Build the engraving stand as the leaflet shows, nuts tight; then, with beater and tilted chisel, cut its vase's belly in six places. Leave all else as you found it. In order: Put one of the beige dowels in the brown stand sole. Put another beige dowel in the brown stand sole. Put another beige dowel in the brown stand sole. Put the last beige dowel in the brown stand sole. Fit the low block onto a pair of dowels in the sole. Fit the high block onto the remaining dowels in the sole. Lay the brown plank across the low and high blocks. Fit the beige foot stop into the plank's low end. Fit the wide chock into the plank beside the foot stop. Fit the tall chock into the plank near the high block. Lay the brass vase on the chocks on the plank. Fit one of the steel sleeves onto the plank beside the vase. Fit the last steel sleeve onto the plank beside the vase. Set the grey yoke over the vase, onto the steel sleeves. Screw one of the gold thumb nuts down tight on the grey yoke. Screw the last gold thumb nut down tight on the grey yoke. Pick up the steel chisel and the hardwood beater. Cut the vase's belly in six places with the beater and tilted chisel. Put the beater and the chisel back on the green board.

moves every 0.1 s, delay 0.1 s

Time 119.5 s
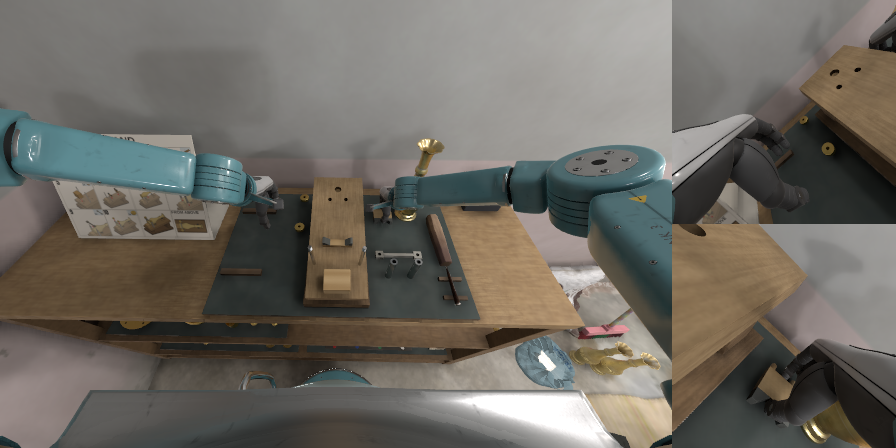C551 R536640369500600500504500600019t515523624i515570625m506543567e581552302 L456608345500600500496500400060t515491624i524416625m506416625e394528296 E500552

Rt501512497m500500497
hold
hold
Rm500501499
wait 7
R501491499499498500500
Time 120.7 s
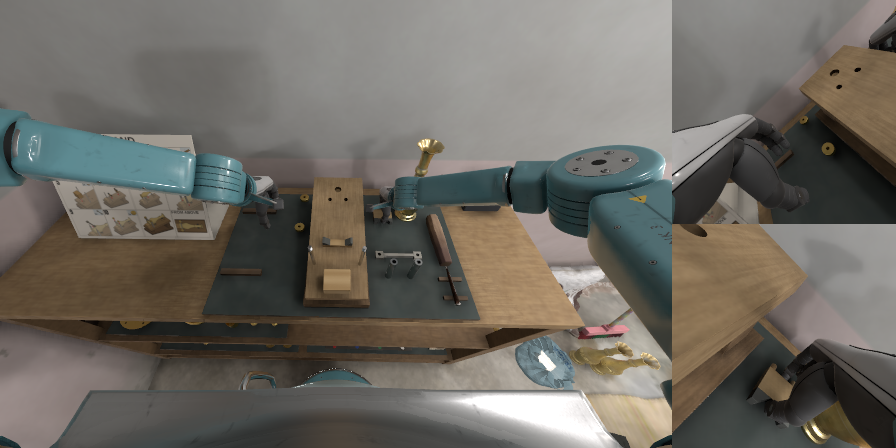C551 R536640369500600501504499600020t515523624i515570625m506544563e581552302 L456608345500600500496500400060t515491624i524416625m506416625e394528296 E500552

R501481497500495500500e509483500
R501473493500487500500
R502472488500478500500
R503479486500472500500e525484490
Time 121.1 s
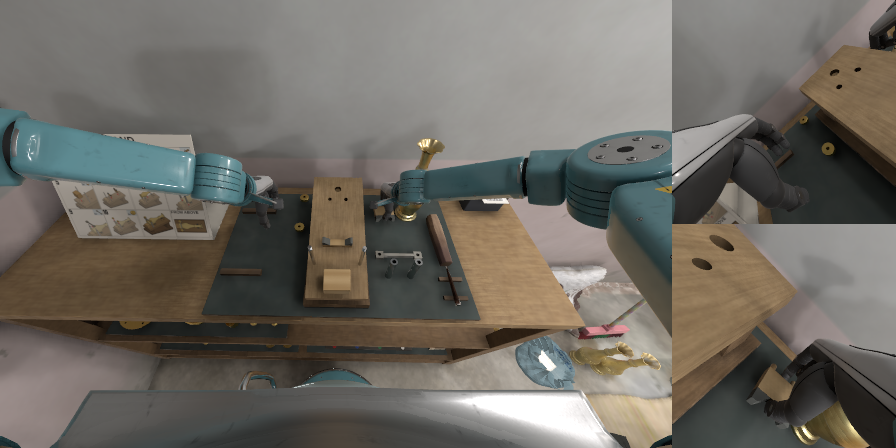C551 R537633367500600500495500600020t515523624i515570625m506544563e585546301 L456608345500600500496500400060t515491624i524416625m506416625e393528296 E500552

R502488485500470500500e523490489
R502496484500470500500e518496491
R502500484500471500500e513497493
R503505486500473500500e507499496
